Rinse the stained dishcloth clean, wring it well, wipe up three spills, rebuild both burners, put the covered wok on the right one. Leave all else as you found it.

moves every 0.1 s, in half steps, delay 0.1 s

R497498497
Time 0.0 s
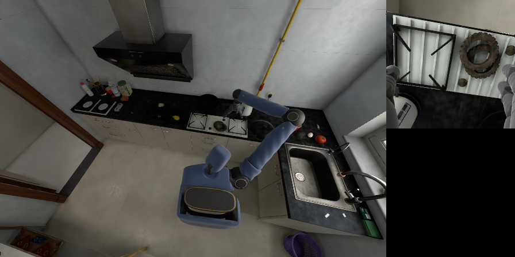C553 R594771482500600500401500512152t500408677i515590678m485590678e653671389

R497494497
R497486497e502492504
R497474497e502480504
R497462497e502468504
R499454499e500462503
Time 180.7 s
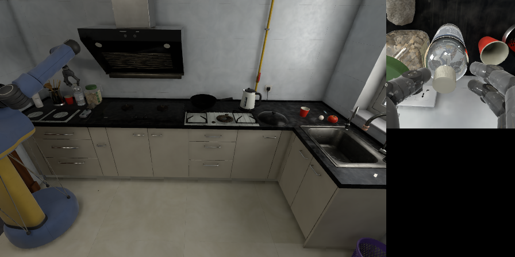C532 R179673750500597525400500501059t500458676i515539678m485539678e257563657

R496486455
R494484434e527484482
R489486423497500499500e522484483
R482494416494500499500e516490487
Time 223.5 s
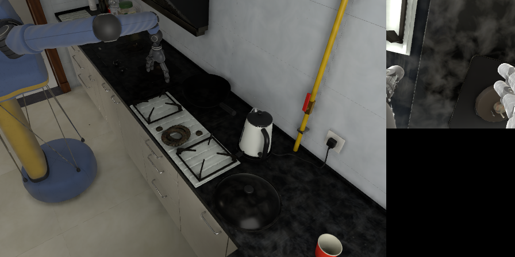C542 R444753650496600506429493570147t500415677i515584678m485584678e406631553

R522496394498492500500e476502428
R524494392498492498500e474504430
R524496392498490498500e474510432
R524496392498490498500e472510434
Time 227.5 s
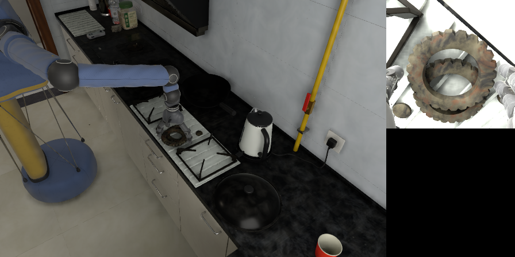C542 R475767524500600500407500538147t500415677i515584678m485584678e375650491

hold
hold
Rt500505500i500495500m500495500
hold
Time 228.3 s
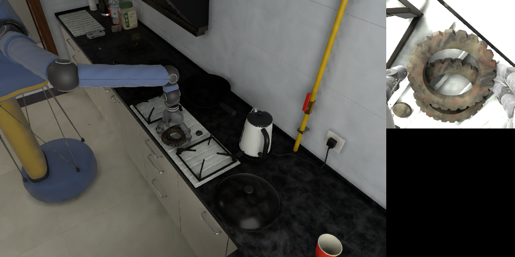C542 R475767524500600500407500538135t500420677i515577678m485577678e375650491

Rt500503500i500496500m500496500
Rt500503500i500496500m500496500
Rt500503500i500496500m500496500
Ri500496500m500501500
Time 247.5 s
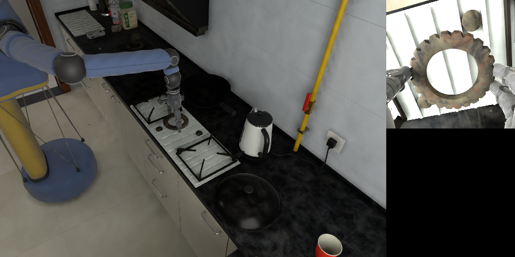C542 R475756548501600500472500596124t500427678i515573678m485574680e380646498

R472486612
R470484610
R470486612
R472488610e532488548
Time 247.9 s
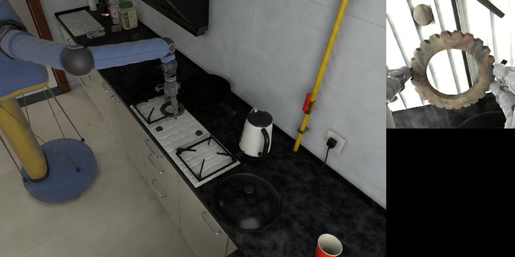C542 R470754571500600499472501596124t500427677i515573678m485574680e385643505

R472486614e536482558
R472488612e534484558
R470490612e532490556
R470492610e534492562
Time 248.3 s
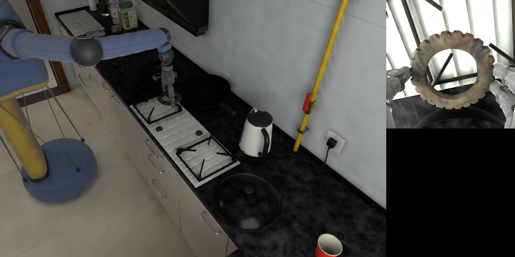C542 R464753595500600499472501596124t500427677i515573678m485574680e392639516

R472492612e534492566
R472494612e534494572
R470494614e532496572
R470496612e532496578
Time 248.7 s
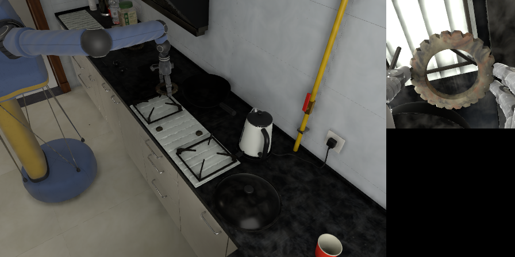C542 R458752619500600499472500596124t500427677i515573678m485574680e399636530

R472498612e530498578
R472500612e530504584
R472500612e526502584
R472502610e524502586
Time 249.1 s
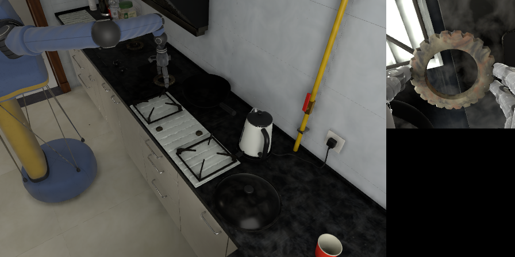C542 R453753642500600499472500596124t500427677i515573678m485574680e405635548

R470504610e522506590
R470506612e520510592
R470510612e518514596
R472510612i500472502m500485502e514512596
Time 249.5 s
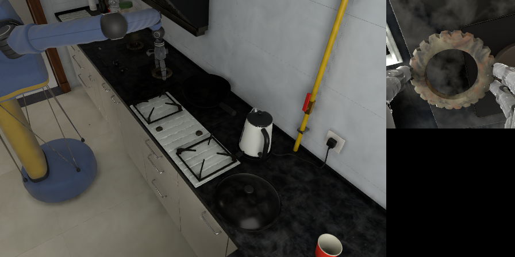C542 R447755666500600500472500596124t500427677i515573678m485574680e410635567

R472508610e510514596
R472508608e506514598
R472508606e504518596
R476504590e500514580
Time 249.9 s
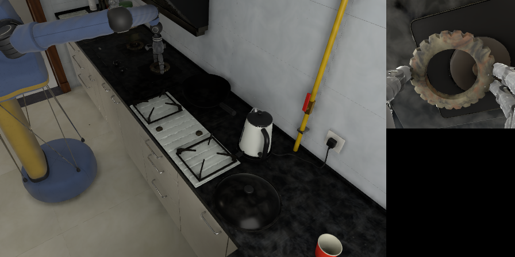C542 R442758689500600499472500596124t500427677i515573678m485574680e412637588

R482504566
R490500532
hold
hold
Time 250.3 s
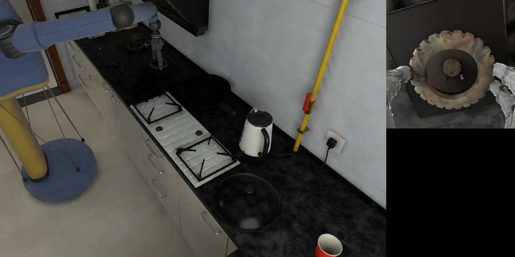C542 R439759701500600500472500596124t500427677i515573678m485574680e411638601

R498496500
R498498502
R496510502
R496520500
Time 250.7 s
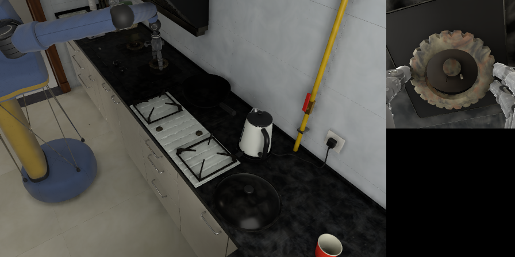C542 R439760701500600500472500596124t500427677i515573678m485574680e411639601

R496524500
R498520500
R498518500
R498514500i500471501m500486501
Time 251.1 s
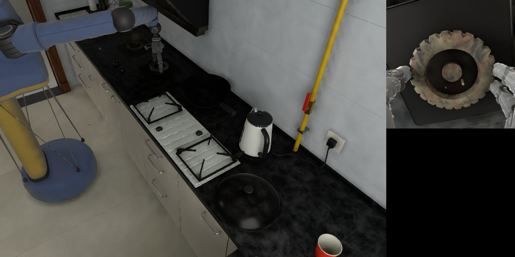C542 R439765701500600500472500596124t500427677i515573678m485574680e412642602

R498506500
hold
hold
hold
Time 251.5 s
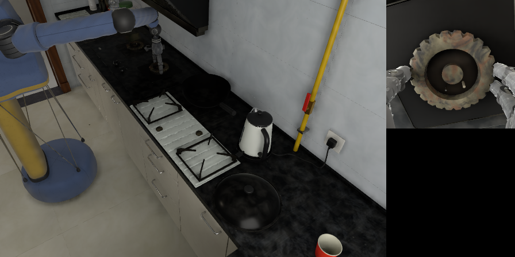C542 R439767701500600500472500596124t500427677i515573678m485574679e412643602

R496500500t500514502i500485502m500493502
Rt500501500i500500501m500500501
Rt500499500i500502500m500502500
Rt500498500i500502500m500502500
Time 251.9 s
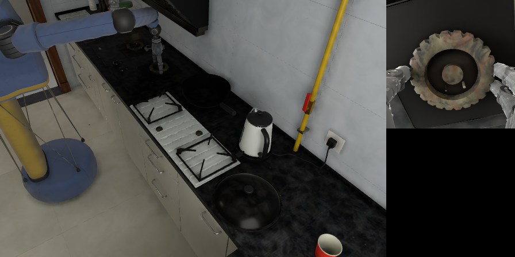C542 R439767701500600500472499596127t500426677i515575678m485576679e412643601

Rt500497500i500503500m500503500
Rt500492500i500506500m500507500
Rm500505499
Rm500501499
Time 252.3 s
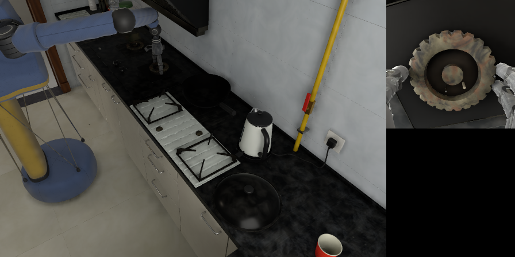C542 R439767701500600500472500596139t500420677i515580678m485582679e412644602

hold
hold
hold
hold
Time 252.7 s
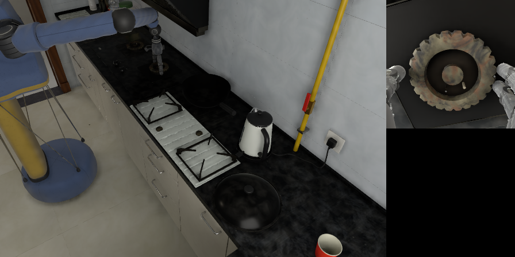C542 R439767701500600500472500596142t500417677i515582678m485581678e412644602

R498470500t500504500i500495500m500496500
R498446496500498500500t500512500i500488500m500489500e496470494
R500436468500490500500i500488500m500489500
R502448436500480500500t500508499i500488500m500489500
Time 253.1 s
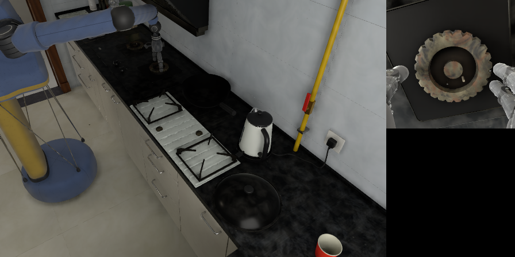C542 R439760700500600500471500596127t500425677i515574678m485574678e412640600

R508466408500470502500t500505499i500488500m500489500
R508482396500466504500t500504500i500488500m500489500e496484410
R508490394500466504500t500506500i500488500m500489500e492484408
R508490394500466502500t500508500i500488500m500489500
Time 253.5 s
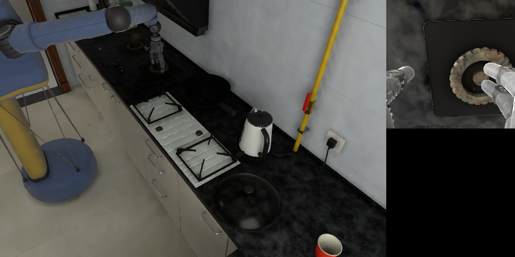C542 R441755680499600501451498587106t500432677i515559678m485561678e411634583

R508488394500464502500t500509500i500488499m500488500
R508490390500464502500t500509500i500488493m500488496
R508490390498466504500t500509500i500488488m500488491e482494416
R508492392498466504500t500509500i500487484m500487484e480494420
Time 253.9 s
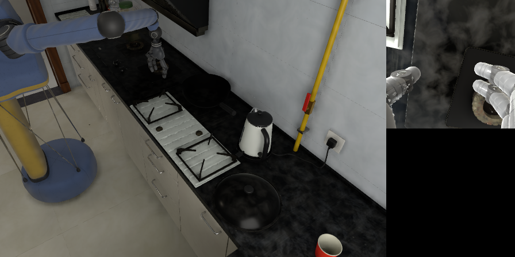C542 R443753657497600501430497571080t500442677i515543674m485546676e408632562

R508492394500464502500t500509499i500489489m500489486e478498422
R508496392500464502500t500511491i500497494m500491491e476502422
R508496392500466502500t500512486i500498498m500497496e474502424
R508496392498466502500t500512484i500497499m500497499e472502426
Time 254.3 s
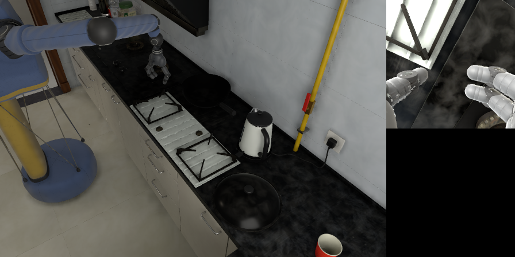C542 R445752634495600501414495550054t500456672i515532660m485532661e403630544

R508496394498464502500t500511490i500497500e472504432
R508498392498464502500t500506501i500497499m500496499e470508432
R508496392500466502500t500495505i500499500m500499500e468508432
R508496392500466502500t500499498e468510436
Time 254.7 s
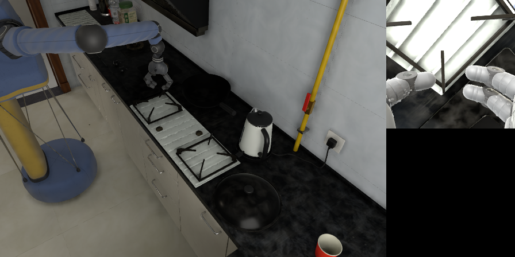C542 R448752611493600500404494527039t500467662i515529660m485529659e396631528

R508496394500464502500t500502496e470514442
R508496394498464502500t500504496e468512444
R508496392498466502500e468512446
R508496392498466502500t500502499e468514448
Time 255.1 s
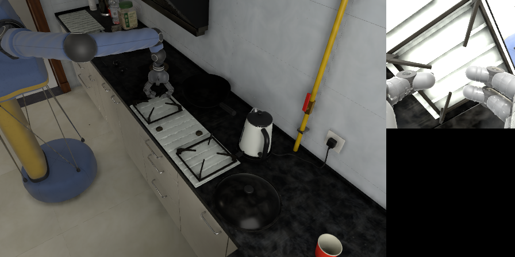C542 R450752588492600499400492501039t500467659i515529660m485529660e388633513

R506498392498464502500e468514452
R508498392500464502500e468518454
R508496392500464502500e468518456
R508500396498464502500
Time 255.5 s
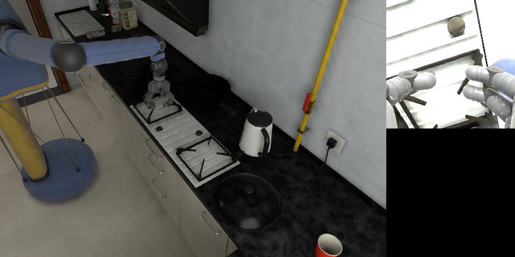C542 R452752564491600497404490475038t500469658i515529660m485529660e380636501

R506518414498464502500
R504540438498466500500
R502552466498472500500
R500548490498478500500e512528506
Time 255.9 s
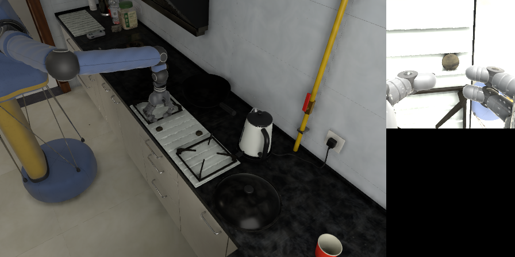C542 R454759547491599495413489451038t500469658i515529660m485529660e375641494

R498528502e510526504
R496508502500496500500e504516500
Re502502502
R496496500
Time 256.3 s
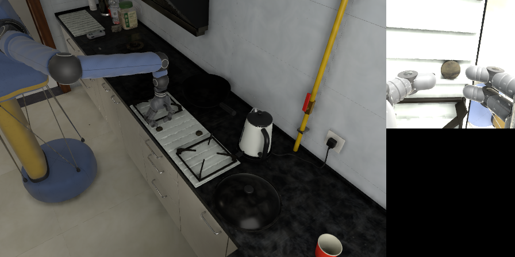C542 R454764547490599494417489445038t500469658i515529660m485529660e376645494

hold
R498500502
R496522506
R494544508500502500500
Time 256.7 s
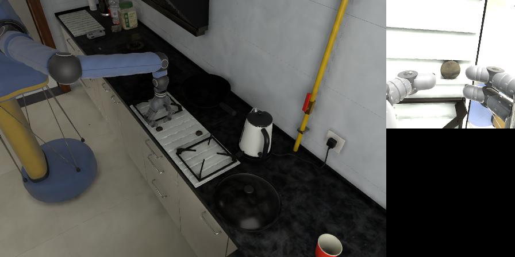C542 R454765547490599494417489445038t500469658i515529660m485529660e376644494

R494550506e512534506
R494540502e506534500
R484522490e492520488
R472504484e480514476
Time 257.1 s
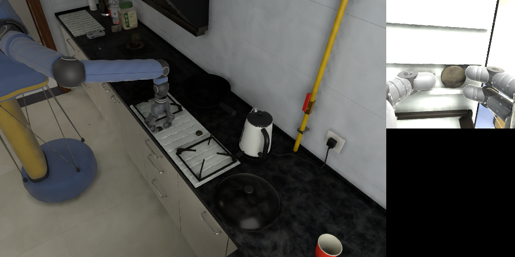C542 R453775548490599494417488446038t500469658i515529660m485529659e378649495

R462500478e472514468
R462500478m500502502
R466500480500500498500m500503502
R472500484502500496500t500501501
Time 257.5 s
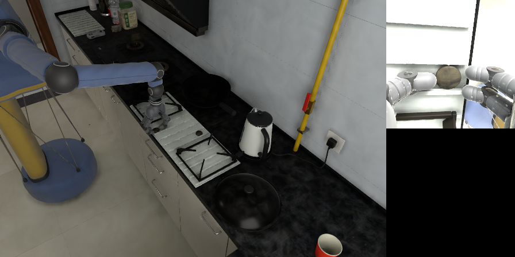C542 R446775544491599494417489446037t500469658i515529660m485528659e373652489

R480502490504500496500m500501500e474524474
R488502496504500494500e478526478
R494504498504500494500
R494504498504500494500
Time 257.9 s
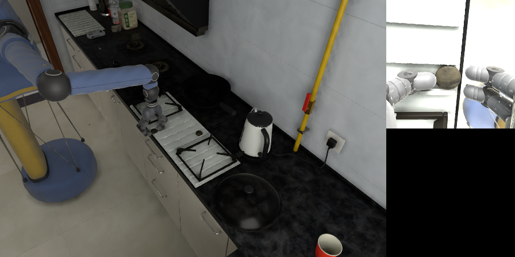C542 R444775542495600497416495445039t500468659i515529660m485530660e366657483

R494504498504500492500
R494506498504500494500
R494504498
R496502498500500500500
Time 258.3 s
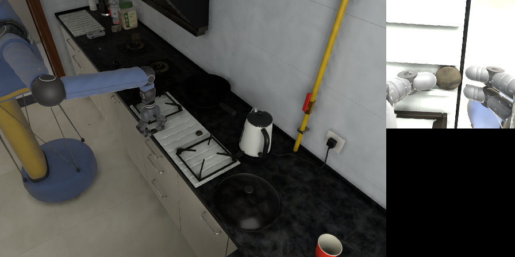C542 R444776542500600501416501445038t500469658i515529660m485530660e362660479

Rt500502501
R494502498
R494502498t500500501i500496500m500496500
Ri500495500m500495500
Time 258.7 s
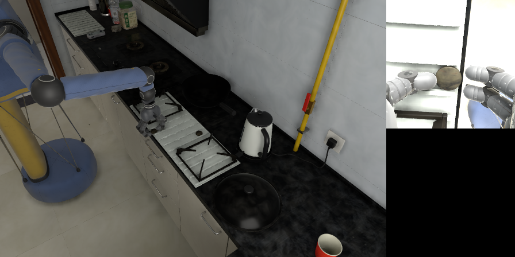C542 R444776542501600501416501445038t500469659i515529660m485530660e361660478

Rm500495500
Ri500495500m500495500
Ri500495500m500495500
Rt500500501i500495500m500495500
